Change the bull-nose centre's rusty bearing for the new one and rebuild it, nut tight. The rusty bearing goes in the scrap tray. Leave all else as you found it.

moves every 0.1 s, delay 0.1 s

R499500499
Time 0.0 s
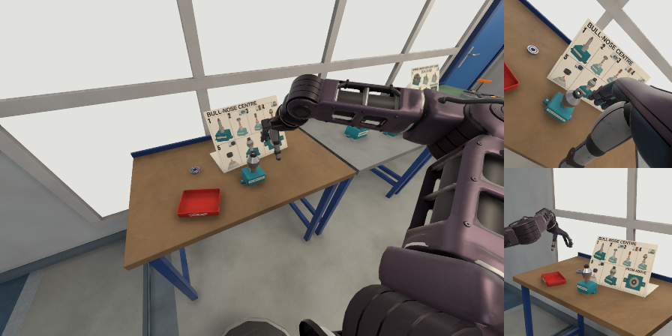C542 R514575357500600500464500593081t513490603i518589604m503590605r489590602l476588586e585535308

B503498501
R499499499 B511493502
B523486504
B533480507
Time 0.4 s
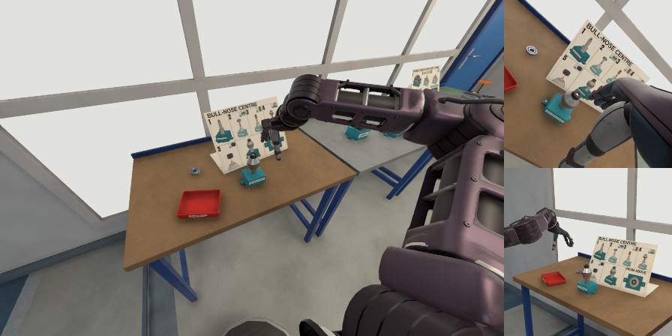C542 R515574358500600500464500593081t513490603i518589604m503590605r489590602l476588586e585535308

B542475509
B548471510
B552469511
B553469511
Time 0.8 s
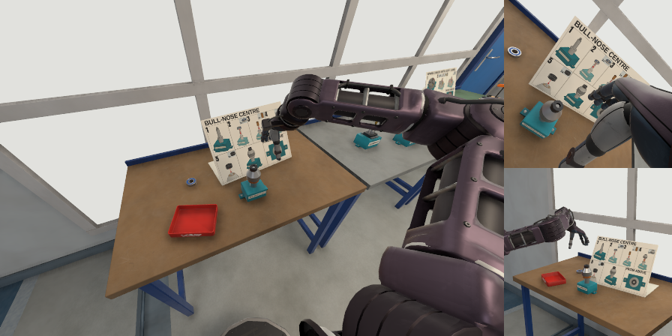C542 R515575357500600500464500593081t513490603i518589604m503590605r489590602l476588586e585535304

B552469511
B548472510
B542475509
B533480507
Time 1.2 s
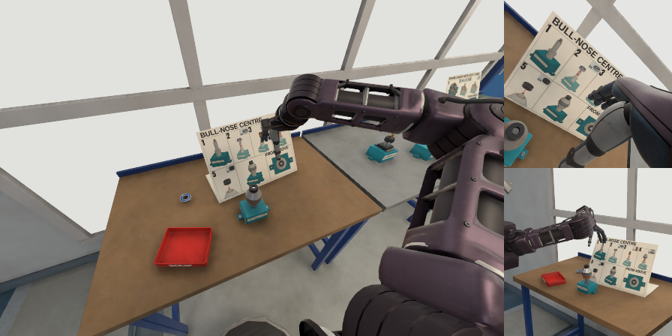C542 R514575357500600500464500593081t513490603i518589604m503590605r489590602l476588586e585535304

B523486505
B511493502
hold
hold
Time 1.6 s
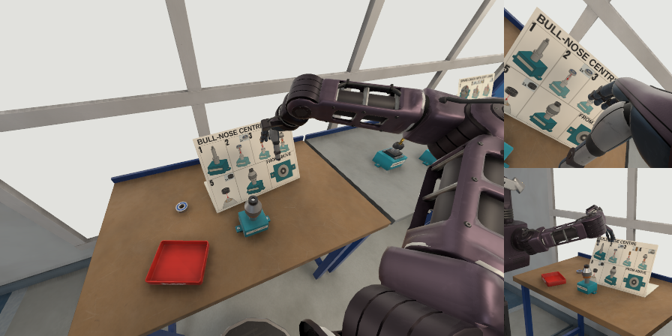C542 R514575356500600499464500593081t513490603i518589604m503590605r489590602l476588586e585534306

hold
hold
hold
hold
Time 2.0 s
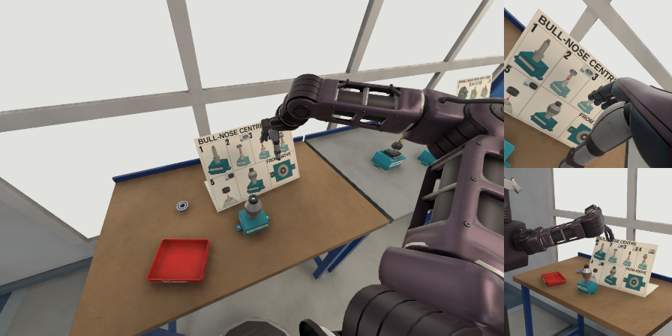C542 R514575357500600500464500593081t513490603i518589604m503590605r489590602l476588586e585535308

hold
hold
R499502499
R499509499e501510500
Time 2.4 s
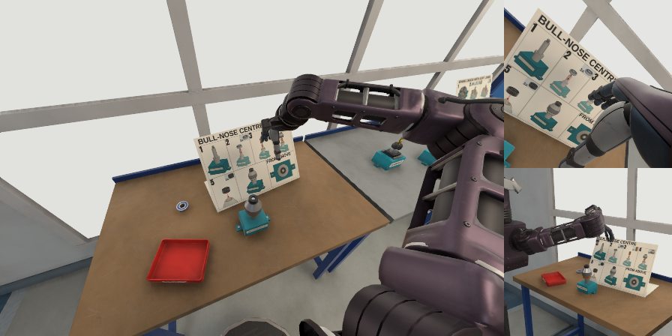C542 R514575357500600500464500593081t513490603i518589604m503590605r489590602l476588586e585535308

R499518499e501518500
R500525499e501523500
R500523500e501521499
R499522499e501522499
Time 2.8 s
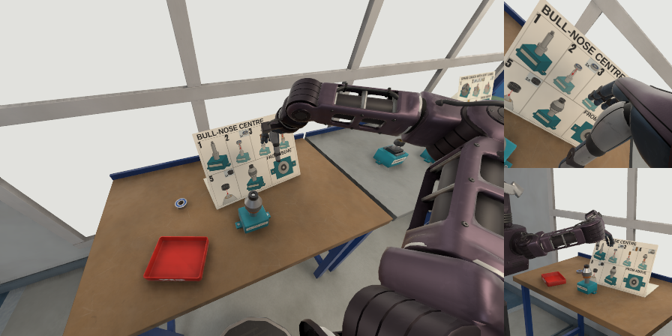C542 R514577357500600500464500593081t513490603i518589604m503590605r489590602l476588586e585535308

R499520499e500523500
R499517499e500521500
R499509499e500514499
R499502499
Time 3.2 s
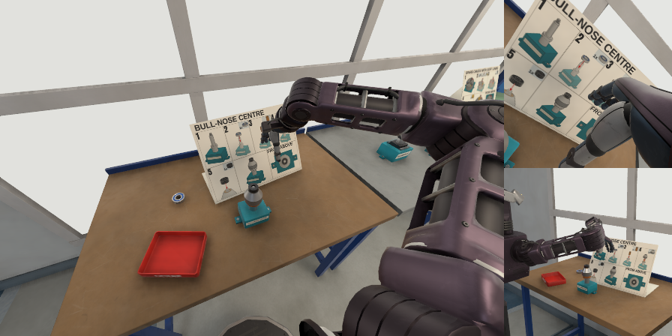C542 R514576357500600500464500593081t513490603i518589604m503590605r489590602l476588586e585535308

hold
hold
hold
hold
hold
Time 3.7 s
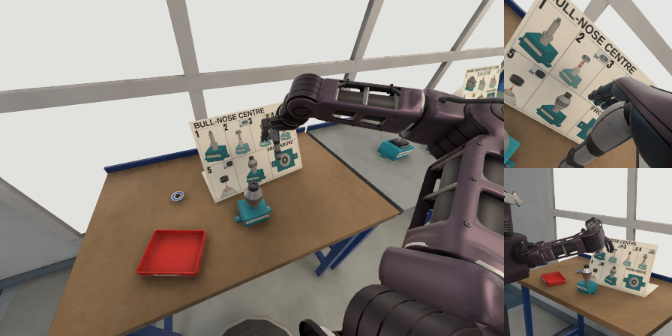C542 R514574357500600500464500593081t513490603i518589604m503590605r489590602l476588586e585535308

Rr500496501
Ri501500500m501500500r500476499l501487505
Ri502500500r501449481l504461502
Rm502500500r502450459l506447481
Rr503471456l505460461
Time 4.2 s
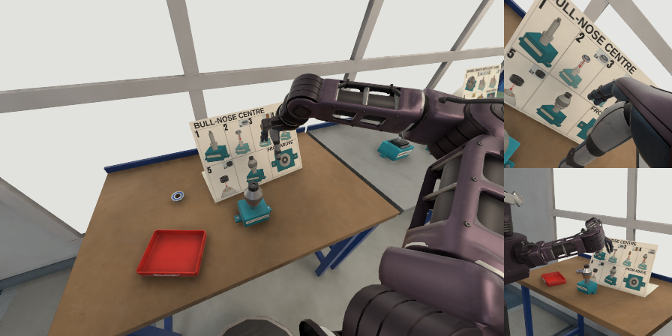C542 R514574357500600500464500593081t513490603i519589604m504590605r488550594l478561591e585535308

Rl503483465
hold
hold
R492499487500506500500t500509501i500488501m500491500r500500499l500501497
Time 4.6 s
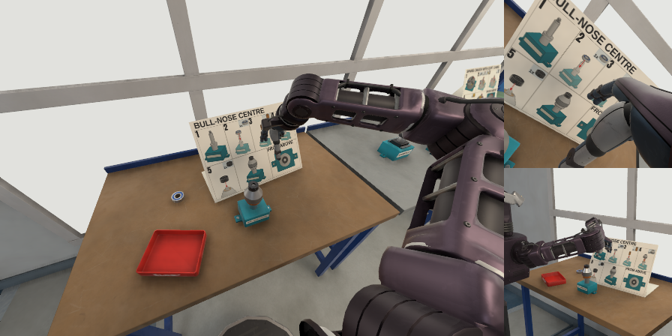C542 R514574357500600500464500593081t513489603i520589604m505590605r491534557l482532553e585535308

R484499475500513500500t500512501i500485501m500488500e489485503
R478498466500517500500t500513501i500487500m500488500e482473503
R476499463500518499500t500512500i500489500m500488500e473464503
R478503465500518499500t500510500i500495500m500489500e469462502
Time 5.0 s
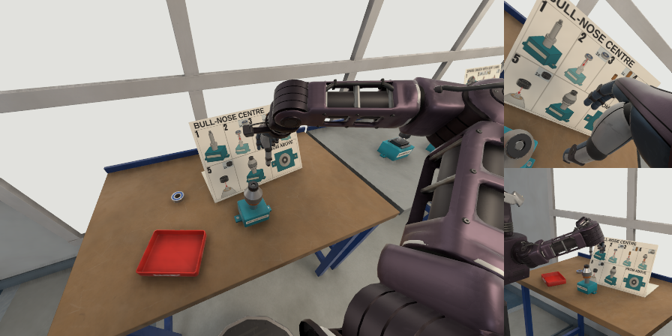C542 R508574347500600500481500598061t513502605i520574605m505577605r491534556l482533550e581529309

R482508470500517500500t500506500i500495500m500495500e466465500
R488515480500515500500t500501500i500499500e470473500
R493520490500511500500t501513499i500493500m500495499r500500499l501500499e476484502
R497515496499506500500t500502500i500499500m500498500l501500500e487494502
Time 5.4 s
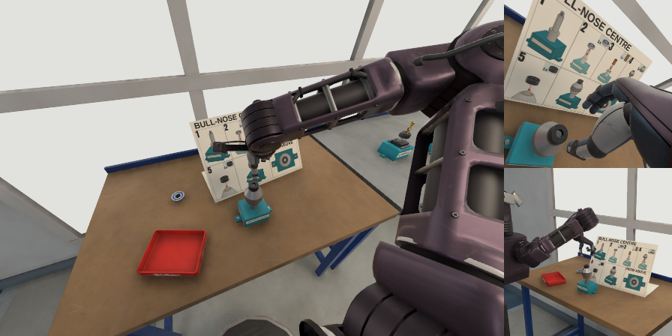C542 R502579337500600501503499600047t513509605i520568605m505570605r491534556l482533550e568515310

Rt501514498i500493499m500492499r500500499l501500499e496499501
Rt499495500i500502500m500501500r500500501l500499500
hold
hold
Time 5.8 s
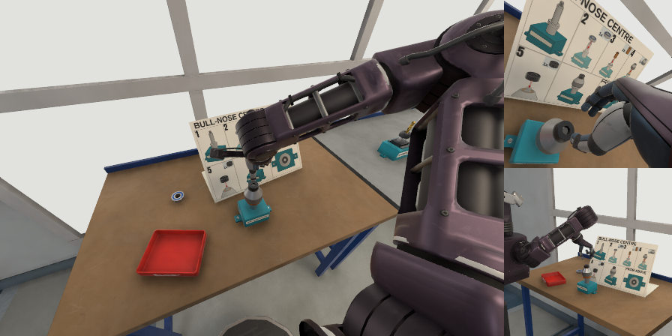C542 R502581337500600500506500600039t513514604i520566605m505566605r491534556l482532550e564513310

Ri500502500
hold
R498500499r500500499l500501500
hold
hold
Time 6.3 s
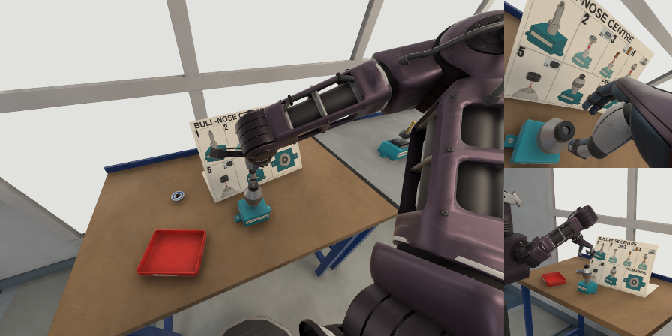C542 R502581337500600500506500600044t512511604i520568605m505568605r491534556l482533550e564513310

hold
R500507499501508500500e490495501
R500515499501515500500e478490502
R499520499501519500500e470489504
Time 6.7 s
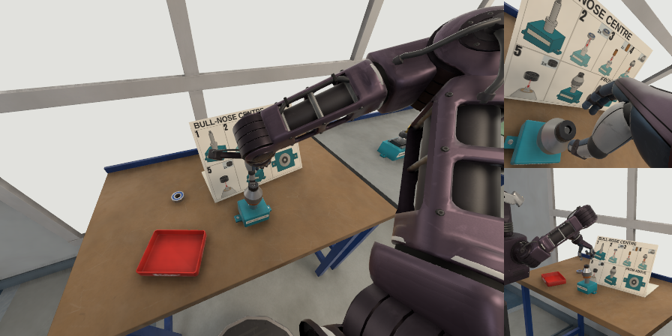C542 R502583337500600500513500599044t512511604i520568605m505568605r491534555l482533550e562513310

R499520500500519500500e469491504
R500519500500518500500e471496505
R500517499500517500500e474499505
R500511499500511500500e483500503
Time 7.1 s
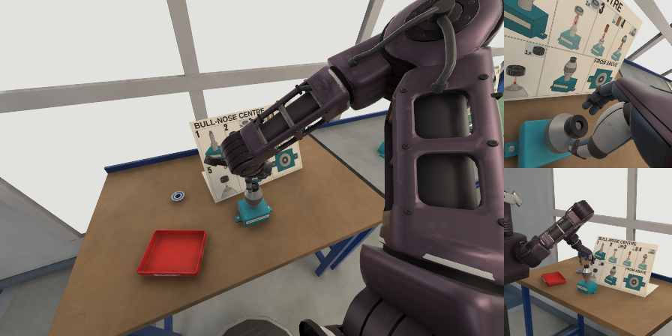C542 R502592337500600500541500591044t512511604i520568605m505568605r491534555l482533550e548510313

R499504499
hold
hold
hold
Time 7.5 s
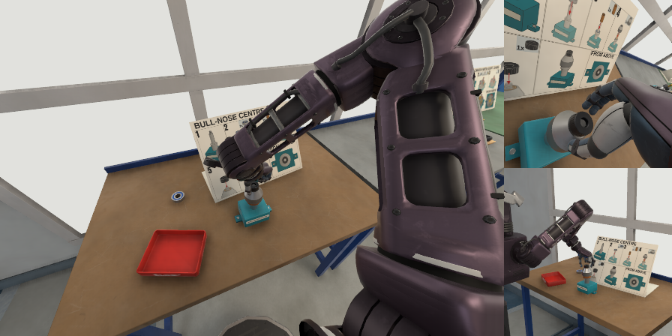C542 R502593337500600500544500590044t512511604i520568605m505568605r491534555l482533550e546509313

Rt500505500i500495500m500495500
hold
Rt500505500i500495500
Rt500504500i500495500m500496500
Rt500504500i500495500m500496500
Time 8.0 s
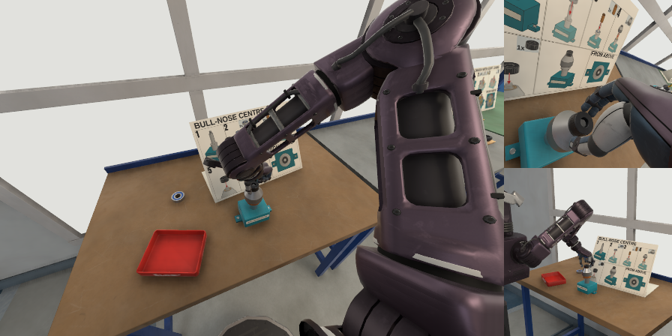C542 R502593337500600500544500590035t512515604i520563605m505563605r491534555l482533550e546509313

Rt500504500i500495500m500496500
Rt500504500i500495500m500496500
Rt500504500i500500499m500496500
Rt500501500m500496500
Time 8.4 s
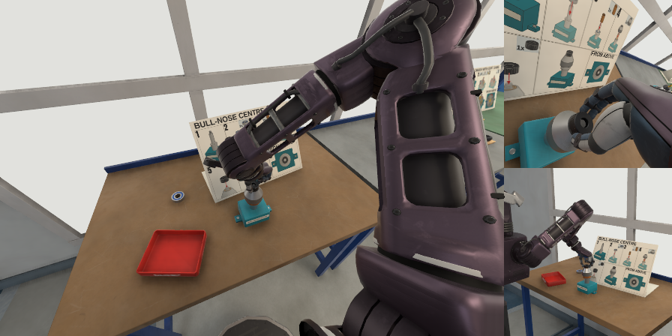C542 R502593337500600500544500590026t512520605i520559605m505558605r491534555l482533550e546509313

Rt501506499i500495499m500498499
Rt502519495i499487498m500492497r500500498l501500498
Rt502525491i498485496m499489495
R499500498500497500500i498486496r500500497
R498500497500492500500t503524492i498485496m499488496l501500498
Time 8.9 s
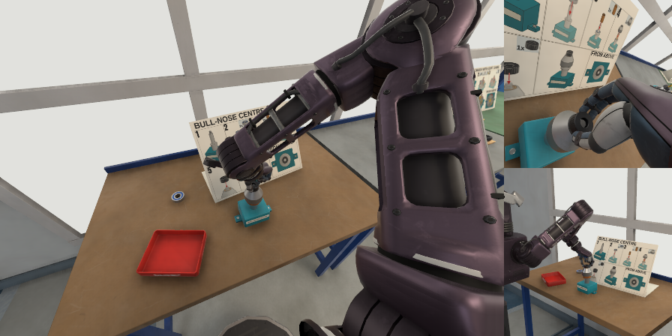C542 R502593337500600500544500590023t512522604i520557605m505557605r492534554l482533548e546509313

R498500495500487500500r500500498
R498500494500485500500t503526490i497483495m501487495r500500498l500500498
R498500494500485500500t502528488i497480493m501484493r500500498l500500498
R498500495500485500500t500530486i497477492m500482492r500500498
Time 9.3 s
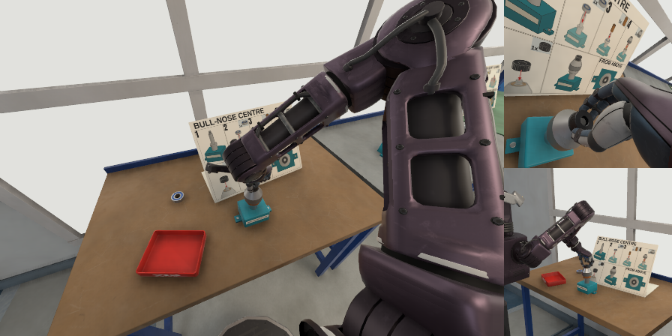C542 R502594336500600501528499596022t516524604i520559606m504558605r492534551l482533546e549510312

R498500495499484500500m500482492r500500498l500500498
R497500495499484500500t497529487i496476491r500501498
R498500495499484500500l500501498e522510500
R498500495500484500500e526516503
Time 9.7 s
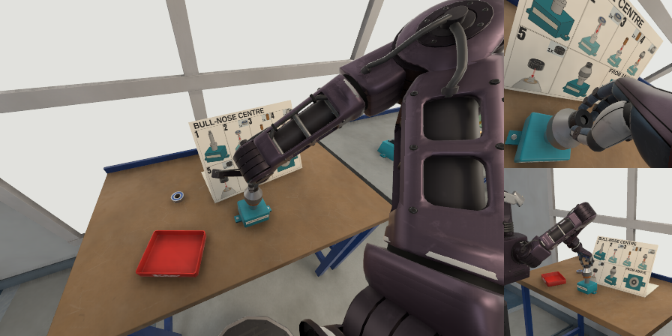C542 R502594335500600501508499600021t518525604i522560606m503557605r492534549l482533544e555511311

R498500495500483500500t495528487r500501499e529520503
R498500495499482501500e530521501
R498499495499481501500t493527487i496475491l500501500e530522499
R499500495499481500500e529523499
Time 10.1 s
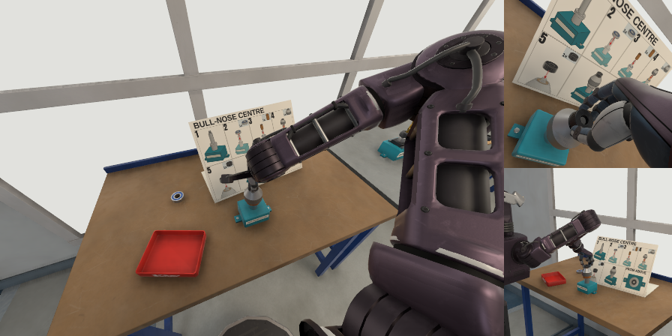C542 R502593335500600501486499599021t517525604i522560606m503557605r492535548l482534543e564517312

R500500495500480500500t494527487m502481491r500501499e528523497
R501500496500480500500t500527488i494478492m501479491e528524496
R502499496499480500500e527522494
R503499497499480500500t508527489e524522493
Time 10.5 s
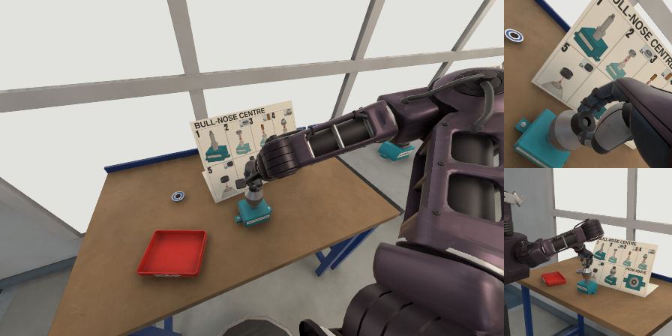C542 R502594335500600501460499592020t506526603i522557606m506560605r492536547l482535543e575526312

R503499497500484500500
Rt509528488
hold
hold
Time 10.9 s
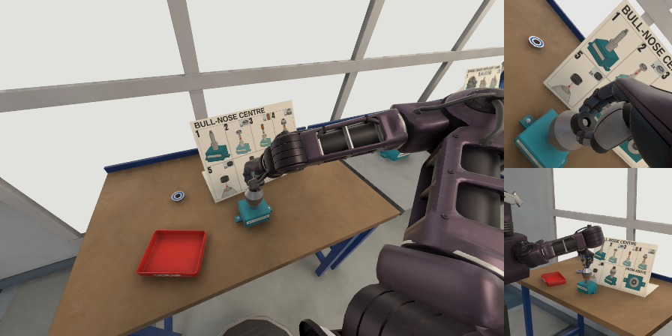C542 R502593335500600501445499583021t508525603i520558606m506560605r492536547l482535543e582532310

R501500499499496500500t507523491i497482493m499483493e503507500
R500500502499489499500t507519493i497484494m499485494e507509499
R500500502499475499500t507517494i498485495m500486495
R500500501500461499500t505515495i498487496m501488496
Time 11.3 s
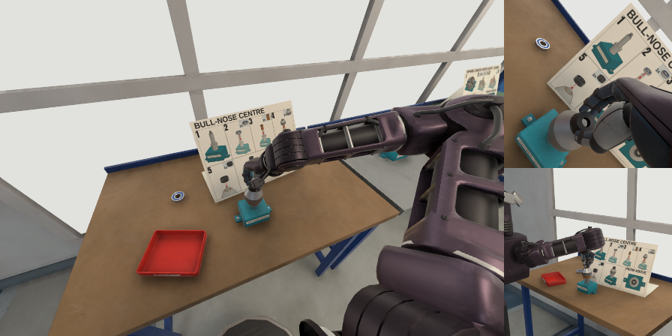C542 R502594336500600500436500577022t511523604i520557605m505558605r492536547l482535543e582534310

R500499500500454500500t503515496m501490497e512516495
R499499499500454501500t501514496i497488497e507522501
R499499499500453501500
R500500499500451500500
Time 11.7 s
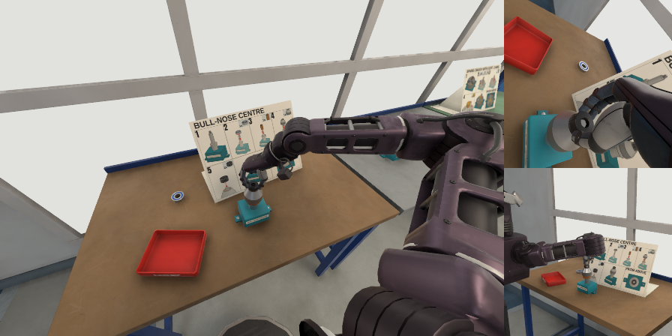C542 R502594337501600500403501526023t513522604i521557605m505557605r492536547l482535543e586540309

R500500498500449500500t501514496m500492497
R500499498500447501500t501514497
R500499499500446501500i498489497e469505521
R499499499500445500500e461498522
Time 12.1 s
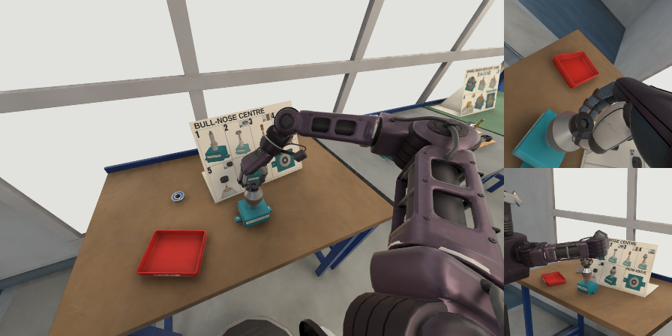C542 R502594337500600500415500448023t512522604i520557606m505557605r492536547l482535543e576545317

R499500498500448500500e457481518
R498500497500455500500e453458510
R499500497500461500500e444439501
R500499498501469500500t501516496i498492498m501495499e440440494
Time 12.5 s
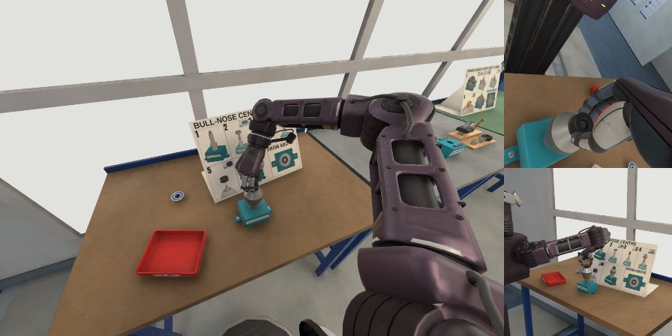C542 R501593336500600499465499406023t513519605i520555605m505555604r492536547l482535543e557531321

R500499500501482500500e460463493
hold
hold
Rt500515496m500495498
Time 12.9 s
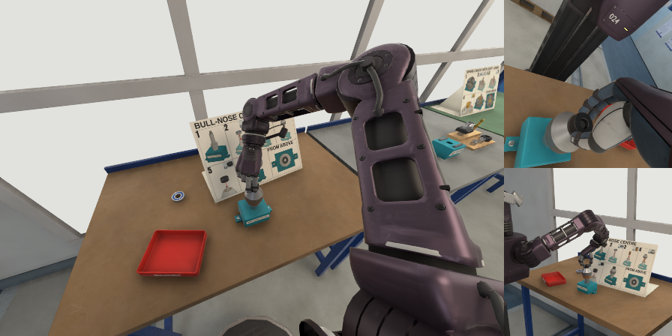C542 R502593337499600499480499402023t513520605i520556606m506556605r492536547l482535543e547521320

R500500499501500499500t500511497i499493498m500496498
hold
Rt500507499i499496499m500497499
R500499499500501500500t500502500i499499500m500499500
R499499499500509500500t500499500i500501500m500501500e511505500
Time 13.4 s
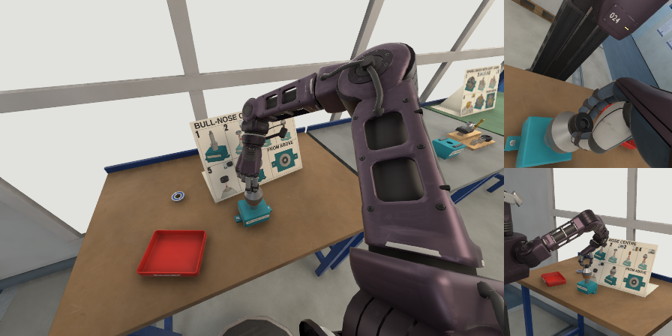C542 R502593337500600500480500402024t513520605i520556606m505557605r492536547l482535543e547521320

R499500500500529500500t500497500i500503500m500503500e534512498
R500500500500548500500t500495500i500507500m500506500r500500501l500500501e554518494
R501500499500557500500i499506499r500500503l500498502e562519487
R500499498500560500500t500498500i499504499r500499503l500499502e560520482
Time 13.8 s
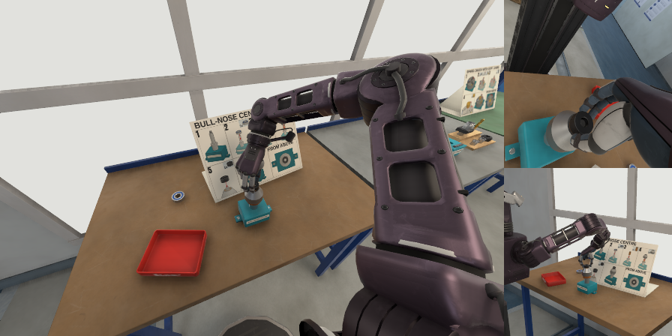C542 R502593337501600500447501415030t513517605i520560606m505560605r492536547l482535543e558525319

R499498498501559501500i500500499m500501500r500498505l501499504e552517479
R498498498501555501500t500501500i500499500r500499503l500500503e541511479
R498498499501548501500m500499500r500500503
R498499499500541501500r500500502l500500501
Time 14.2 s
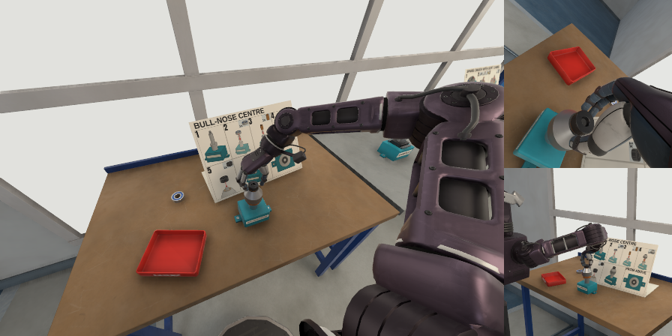C542 R502594337501600500401501489035t513515605i520563605m505563605r492534552l482534547e580530310

R498499499500537501500l500500501e503479487
R499499498500536500500r500499502l501499502e502485491
R499499498500535500500e501495496
R499499499500535500500e503505501
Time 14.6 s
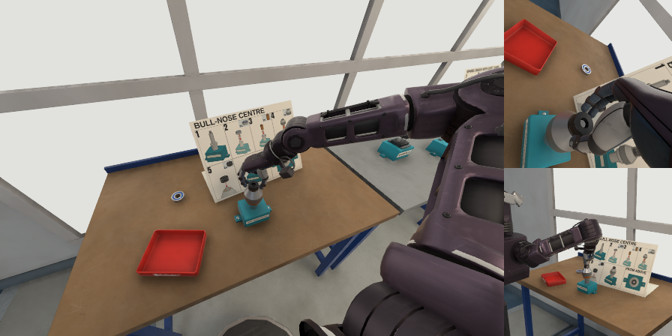C542 R502593337501600500406501534034t513516605i520563605m505562605r492534554l482533549e581524307

R499500500500540500500l500500501e501517508
R499500500501549500500e493521516
R499499501501557501500
R498499501501559501500
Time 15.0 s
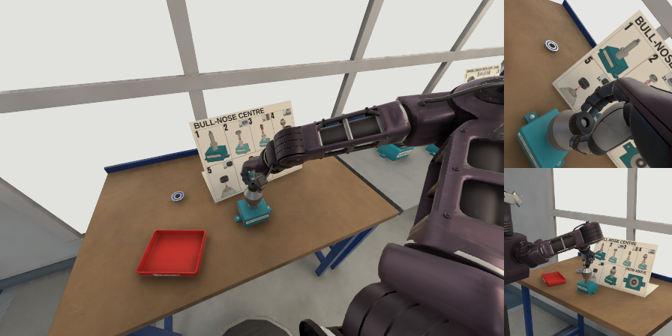C542 R502593336501600499439501579034t513516605i520563605m505562605r492534555l482533550e580529310

R497499499500560500500e440467516
R498500499500559499500e427451504
R500499499501560499500e420446492
R501499499501560498500e421454483
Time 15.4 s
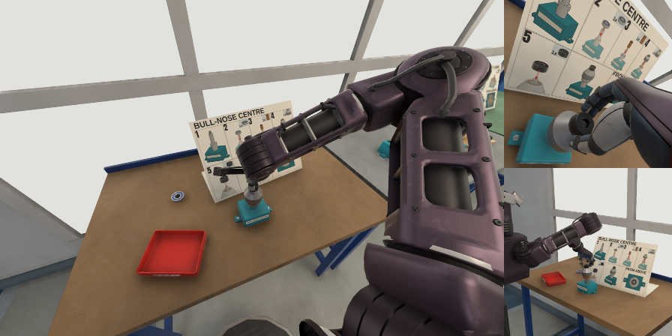C542 R501593337499600499517501599034t513516605i520563605m505562605r492534555l482533550e558519316

R501498500500561499500e428467481
R500498500500561500500e441484486
R499498500500550500500
R498499499500528499500
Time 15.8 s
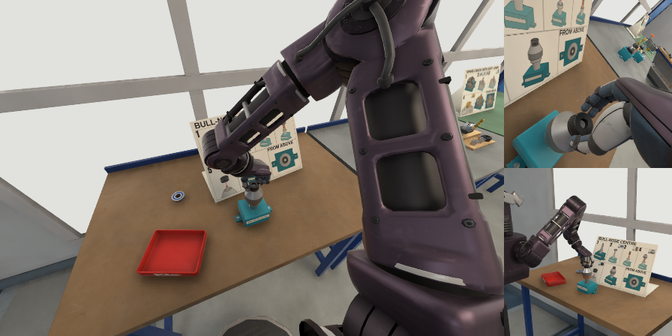C542 R502593337499600500589500545034t513516605i520563605m505562605r492534555l482533550e528506310

hold
hold
hold
hold
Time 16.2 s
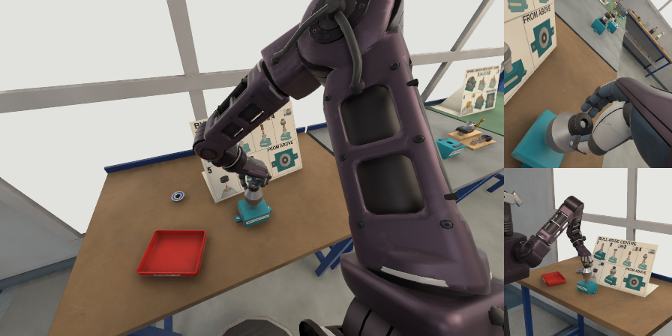C542 R502593337500600500595500531034t513516605i520563605m505562605r492534555l482533550e526506310

Rt500506500i500496500m500496500
R500500499500499500500i500495500m500495500
Rt500506500m500495500
R500499499500498500500t500501500i500495500m500495500
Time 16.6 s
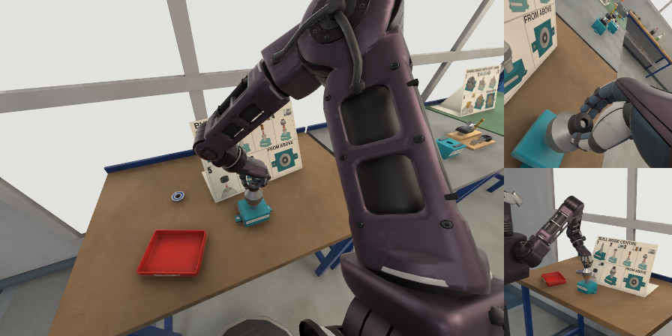C542 R502593337500600500595500532027t513519605i520559605m505559605r492534555l482533550e527506310

R499499499500497500500i500495500m500501500
R499499499500492500500t500503499i500499500m500499500
R499500499500475500500t500509498i500499499m500497499l500500499
R499500499500455500500t500514497i499496499m500494498r500500498l500500498e520489492
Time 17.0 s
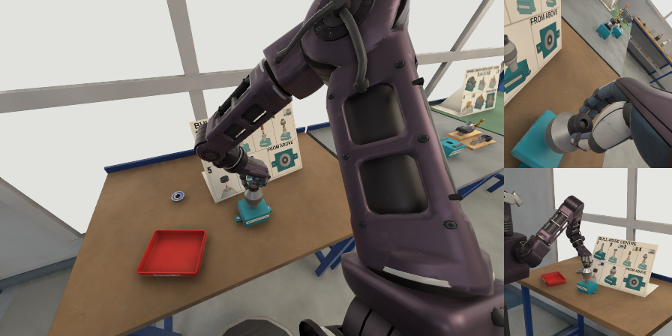C542 R502593337500600500588500547025t513520605i520557605m505558606r492534555l482533550e529505309

R500499499500445500500t500512497l501500498
R500499498500441500500t500512497m500494498r500500497l501500498e552504503
R500499498500441501500t499513497i500495499l501500498e574525514
R500499499500441501500t499514496i500493498m500493497r500500498e587545515
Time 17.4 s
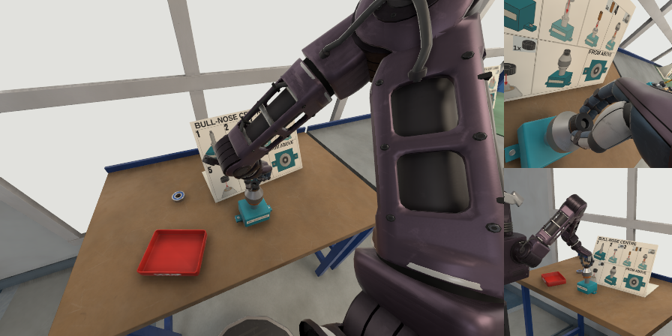C542 R502593337500600499528501596024t514521605i520558606m505558605r492533552l483533547e548507310

R500499499500442501500t499515496m500492497r500500498l500500498e587558508
R500499499501442501500i499493498r500500498l500500498e579562498
R500499499501443501500t498515496r500500498e564554490
R501499499500444500500r500500498l500500498
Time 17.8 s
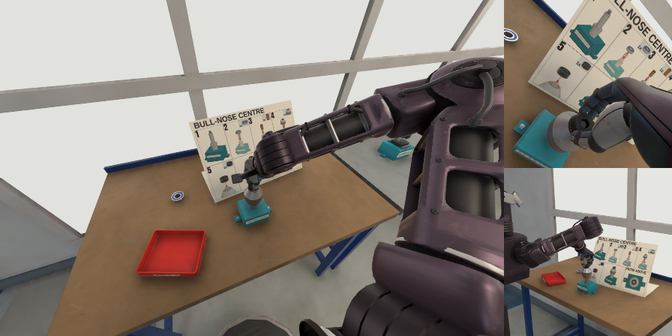C542 R501593336500600499458501591023t514521605i520557605m505558605r492533550l482533545e572524312

R500499500500448500500e526523489
R500499500501452501500e517522494
R500499501501454501500m500491497r499501499l500501499e510528501
R500499501500453501500
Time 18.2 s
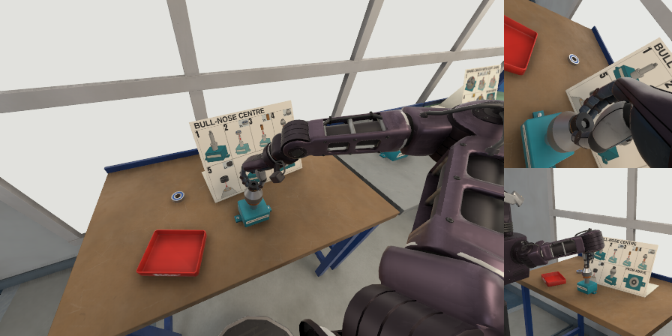C542 R502593337501600500409501542023t513522605i520557605m505558605r492533549l482533544e585535309

R499499501499451501500
R499499501499448501500
R499499501499445500500r500501499l500501499
R499499500500442500500
